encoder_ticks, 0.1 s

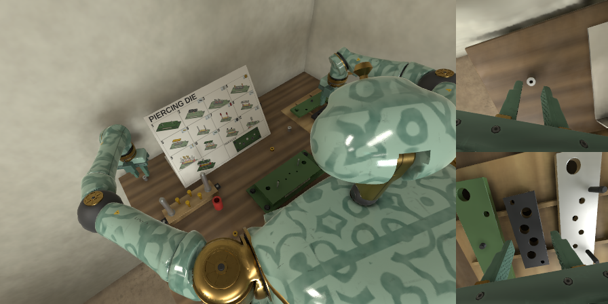R joints 95 47 -94 71 -121 98 -112, 589 -360 54, 0 0 -100, -96 -28 0, 58. L joints 98 49 -102 59 123 -93 22, 591 445 44, 0 0 -100, -26 -97 0, 30. Torso joints 273. Base. Camera -12 215 779, 60 -12 -79, -33 -94 -12
3134,2584,979,2859,672,3163,773,58,3167,2610,884,2721,3453,993,2299,30,273,0,0,2048

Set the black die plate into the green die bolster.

3132,2583,979,2857,673,3161,773,54,3167,2610,885,2722,3452,994,2299,30,273,0,0,2048
